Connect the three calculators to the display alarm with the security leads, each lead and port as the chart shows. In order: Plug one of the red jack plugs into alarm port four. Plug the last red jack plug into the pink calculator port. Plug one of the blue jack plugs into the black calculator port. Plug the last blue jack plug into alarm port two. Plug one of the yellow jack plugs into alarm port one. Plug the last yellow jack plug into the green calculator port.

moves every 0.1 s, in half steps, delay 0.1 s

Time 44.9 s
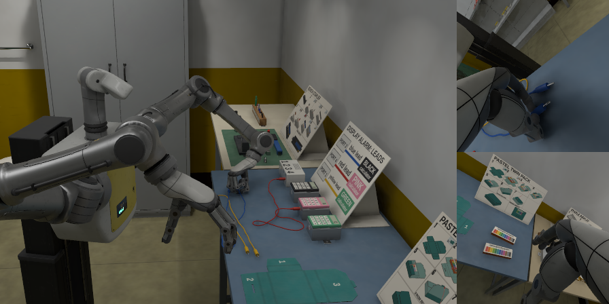C521 R487628462500600500599500485104t509490633i525612635m506613635r489613631e382602443 L515721705509597477593500536000t518459621i519439622m507453575r489457567e468623728

L501460498500508500500t503477489i505520488m500500497r500499497
L508444498500518500500t502482492i503515491m500500497r500499497
L515442495500528500500t501488495i502510495m500500497r500499497
L520452494500536500500t501485494i502513493m500500497r500499497
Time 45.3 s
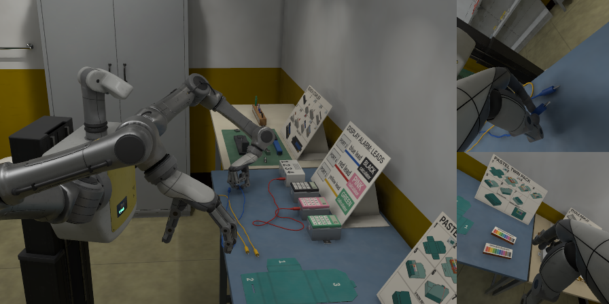C521 R487628462500600500599500485104t509490633i525612635m506613635r489613631e382602443 L515715705507597476595500530000t518459622i520439622m507453571r489456563e467620728

L526462492500538500500t502482492i501516491m500499498
L530470493500538500500t502480490i503518489m500499498r500498499
L531476491502540501500t503477488i504520487m500499499
L529480492502540501500t503475487i503523485
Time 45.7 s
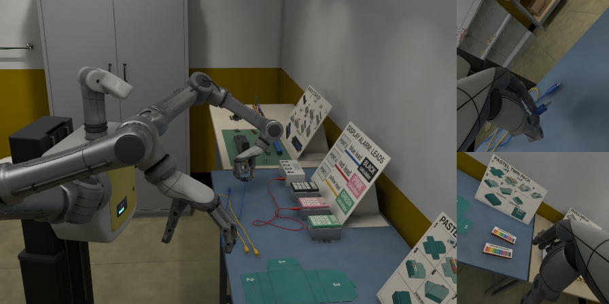C521 R487628462500600500599500485104t509490633i525612635m506613635r489613631e382602443 L520706703501597475600500504000t518459622i521439623m507452568r489454560e472619725

L530484490502538501500t503475487
L532486489500538500500t503475487e543494468
L532488489500538500500t503475487
L531488491500540500500t503475487i504522486
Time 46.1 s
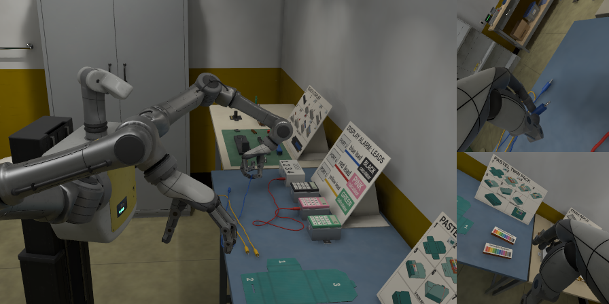C521 R487628462500600500599500485104t509490633i525612635m506613635r489613631e382602443 L527703702494597475597500476000t518459622i520439623m507452568r489453560e480618720

L531490491500540500500t503475487
L532490489501538498500t503475487
L532492489503538499500t503477488i504521487
L531494491503538499500t503480490i503518489
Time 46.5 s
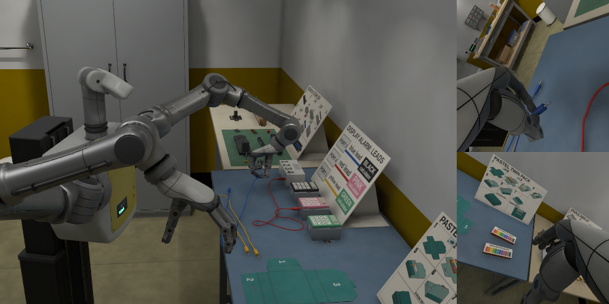C521 R487628462500600500599500485104t509490633i525612635m506613635r489613631e382602443 L534701700487597478585500447000t518459622i520439623m507452568r489453560e489617713

L531496491500538500500t502484492i502514492m500499499r500500499
L530498490500538500500t502482492i503515492m500499500
L530498490501538498500t503480490i504518490
L531500488501538498500t502482492i503515492
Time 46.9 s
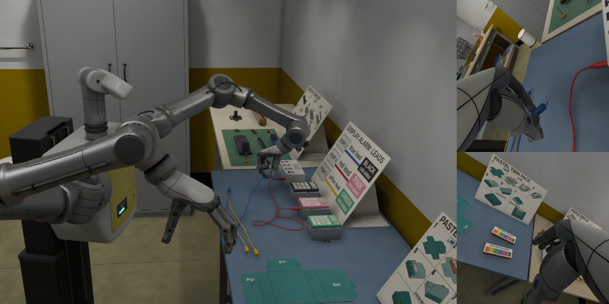C521 R487628462500600500599500485104t509490633i525612635m506613635r489613631e382602443 L540701698481597482570500428000t518459622i519439623m507451567r489453560e493617709

L530504490501538498500t503480490i504518489r500500501
L527508491500540500500t503477489i504520488e520494475
L526510492500540500500t503475487i505522486
L525514490501538498500t503475487
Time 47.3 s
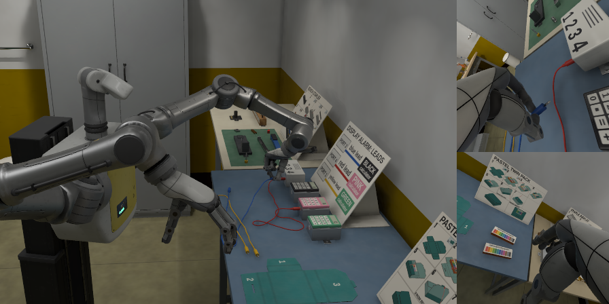C521 R487628462500600500599500485104t509490633i525612635m506613635r489613631e382602443 L547702696477597488547500412000t518459622i519439623m507451567r489453560e497616704

L521522492501538498500t503475487
L517534492498536499500t503475487
L510546495498534499500t503475487
L502548497501524498500t503475487
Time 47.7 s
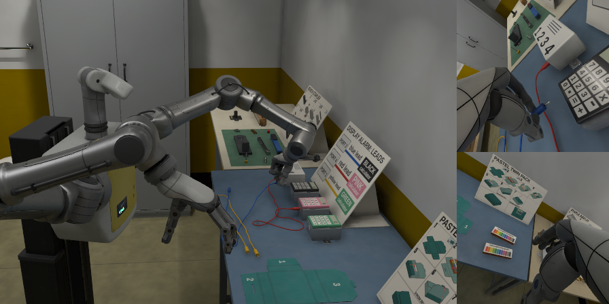C521 R487628462500600500599500485104t509490633i525612635m506613635r489613631e382602443 L552708695474596495518500402000t518459622i519439623m507451568r489453560e500617701

L498542499501512498500t503475487
L497524501t503475487
L497508501t503475487
Lt503475487
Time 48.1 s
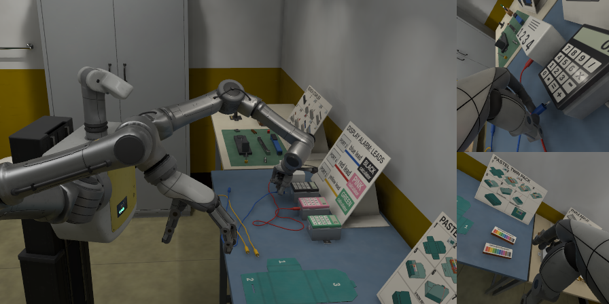C521 R487628462500600500599500485104t509490633i525612635m506613635r489613631e382602443 L552715694474597498510500400000t518459622i519439623m507451568r489453560e501620700

Lt503475487
Lt503475487
Lt503475487
Lt503475487
Lt503475487
Lt503475487
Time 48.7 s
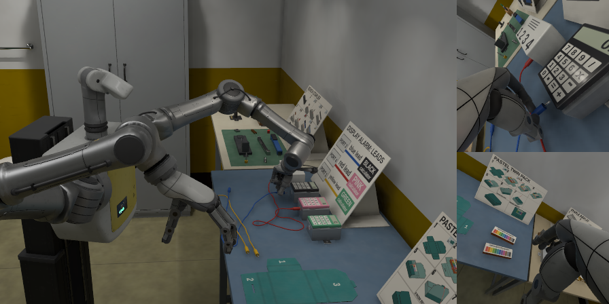C521 R487628462500600500599500485104t509490633i525612635m506613635r489613631e382602443 L552715694475597498510500401000t518459622i519439623m507451568r489453560e501620700

Lt503475487
Lt503475487
Lt503475487
L502498501499500497500t503475487
L511496502501498491500t503475487
L515496502502498489500t503475486
L513496501t503475486
L511498502t503475487
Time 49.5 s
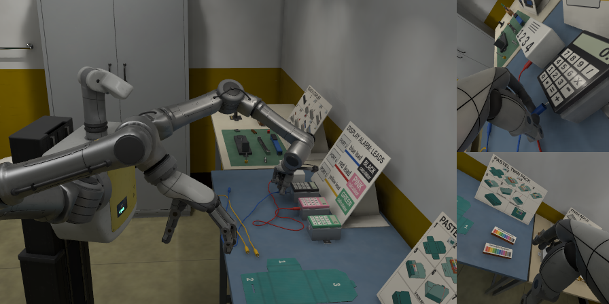C521 R487628462500600500599500485104t509490633i525612635m506613635r489613631e382602443 L555715695479598498511500401000t518459622i519439623m507451568r489453560e501620700

L511498502t503475487
L508498502t503475487
L503498502t503475487
Lt503475486
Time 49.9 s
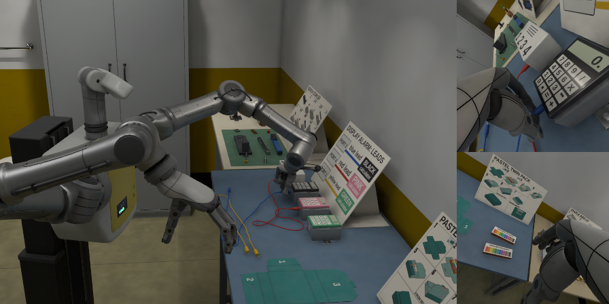C521 R487628462500600500599500485104t509490633i525612635m506613635r489613631e382602443 L557715695479598498511500401000t518459622i519439623m507451568r489453560e502620699

Lt503475486
Lt503475486
L503498502t503475486
L508498502t503475486
L512498503t503475486
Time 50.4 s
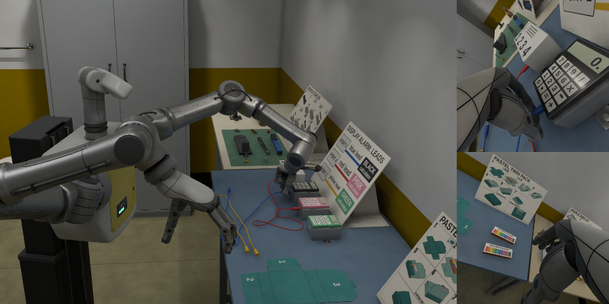C521 R487628462500600500599500485104t509490633i525612635m506613635r489613631e382602443 L557715695479598498511500401000t518459622i519439623m507451568r489453560e502621699

L515498502t503475486
L515498502t503475486
L517498503t503475486
L517498503t503475486
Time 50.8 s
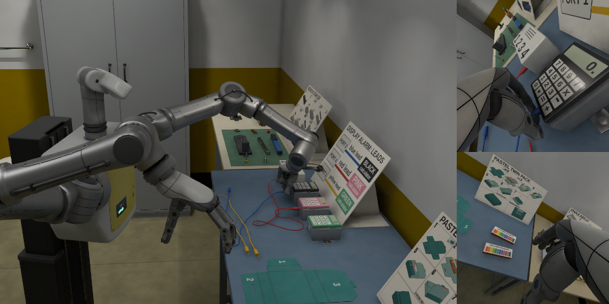C521 R487628462500600500599500485104t509490633i525612635m506613635r489613631e382602443 L559715695479598498511500401000t518459622i519439623m507451568r489453560e503621698

L517498503t503475487i505523485
L511498502t503475487
L503496502t503475487
L502496501t503475487
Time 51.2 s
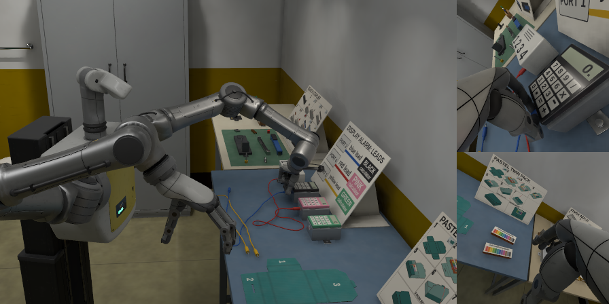C521 R487628462500600500599500485104t509490633i525612635m506613635r489613631e382602443 L560715695479598498511500401000t518459622i519439623m507451568r489453560e503622697

Lt503475487
Lt503475487
Lt503475487
Lt503475487
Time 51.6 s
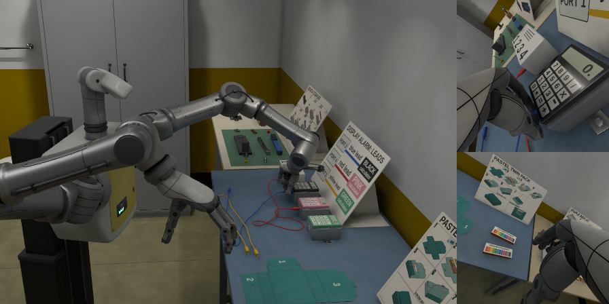C521 R487628462500600500599500485104t509490633i525612635m506613635r489613631e382602443 L560715695480598498511500401000t518459622i519439623m507451568r489453560e503622698

L501496503t501487494i502512493
L499496502t500500499i500501500
Lt500501500i500499500
L497498501
L493498500t500501500i500499500
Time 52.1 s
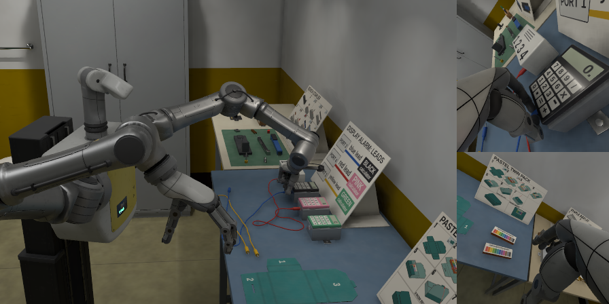C521 R487628462500600500599500485104t509490633i525612635m506613635r489613631e382602443 L560715695480598498511500401000t518461622i519438623m507451568r489453560e503621698

L488498500i500499500
L481500500t499505500i499495500m500500501
L479500499t499506500i499494500m500501505r500502505
L482498498m500502508r500503507
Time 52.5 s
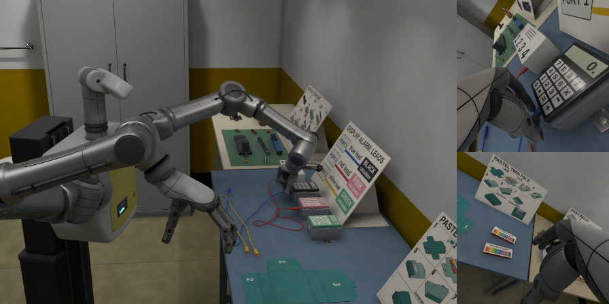C521 R487628462500600500599500485104t509490633i525612635m506613635r489613631e382602443 L557715695480598498511500401005t517464622i518434623m507451568r489453560e501620700

L490498501m500502508r500503507
Lm500500506r500501506
Lm500500502
Lm500500502
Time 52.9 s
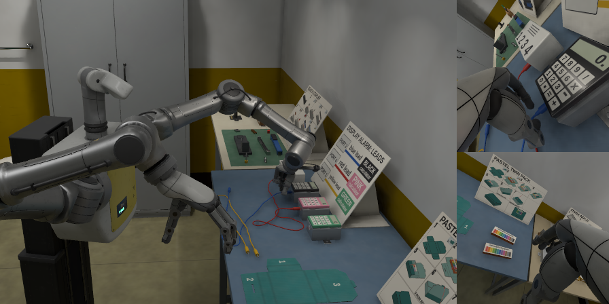C521 R487628462500600500599500485104t509490633i525612635m506613635r489613631e382602443 L556715695480598498511500401009t517467622i518431623m507453577r489457570e501620700

L500488500m500500502r500500501
L502468501500496500500
L497444505500488500500m500500502e494474499
L489428510500478500500e488470504
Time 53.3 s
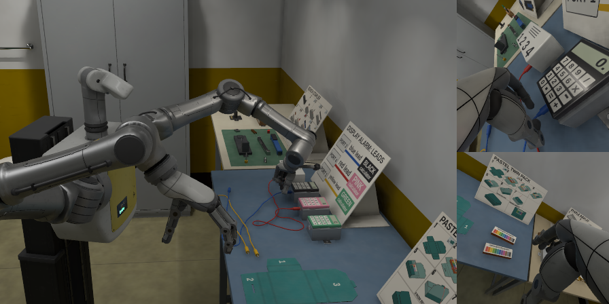C521 R487628462500600500599500485104t509490633i525612635m506613635r489613631e382602443 L556712695480598498512500401009t517467622i518431623m507453579r489457571e501619700

L476424513499470502500e481470512
L462434519499464502500e477476519
L451446522499460502500
L446456523499460502500
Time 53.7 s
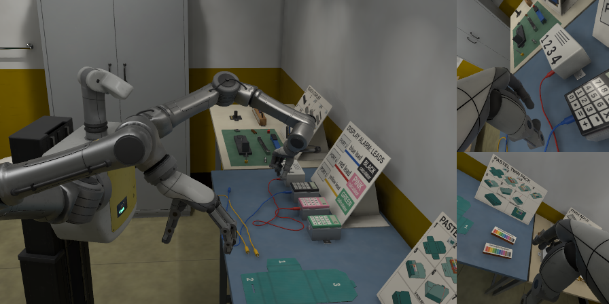C521 R487628462500600500599500485104t509490633i525612635m506613635r489613631e382602443 L552698697481598493531500405009t517467622i518431623m507453580r489457571e496612703

L444464522500460504500
L441472523500460504500
L439480523498460503500
L437484522499460502500
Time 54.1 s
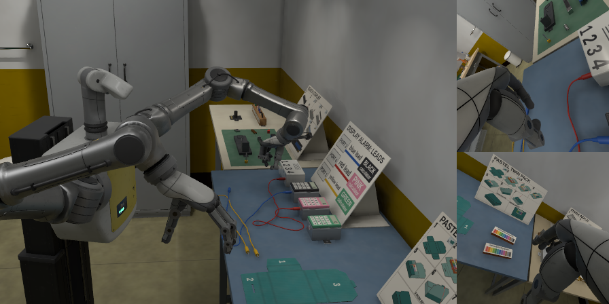C521 R487628462500600500599500485104t509490633i525612635m506613635r489613631e382602443 L539690702483598487560500420009t517467622i518431623m507453580r489457571e486609712

L434490523499462502500
L435496521498462503500
L435502521498460503500
L437508522499460502500
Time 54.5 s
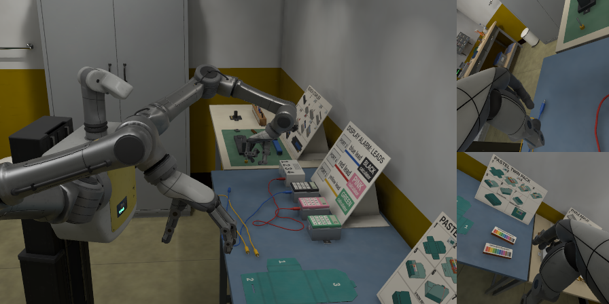C521 R487628462500600500599500485104t509490633i525612635m506613635r489613631e382602443 L527688706487597482579500439009t517467622i518431623m507453580r489457571e476610720

L438516521499460502500
L437522518496460502500
L438528516496460502500e457506525
L442538514499462502500
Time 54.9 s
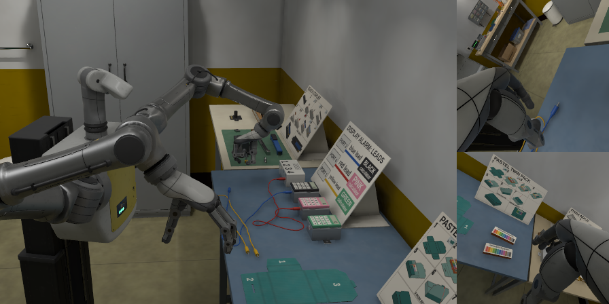C521 R487628462500600500599500485104t509490633i525612635m506613635r489613631e382602443 L516691709491597479592500461009t517467622i518431623m507453580r489457571e468612725

L448550508500462500500
L455564501497464501500
L469566497497474501500
L483556494498486499500
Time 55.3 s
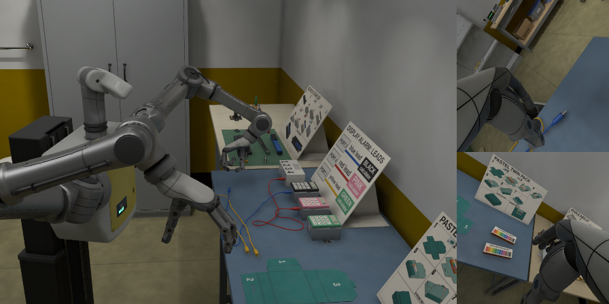C521 R487628462500600500599500485104t509490633i525612635m506613635r489613631e382602443 L505704711497597476599501490009t517467622i518431623m507453580r489457571e460615730

L493536493498494499500
L496514495
L498502499
hold
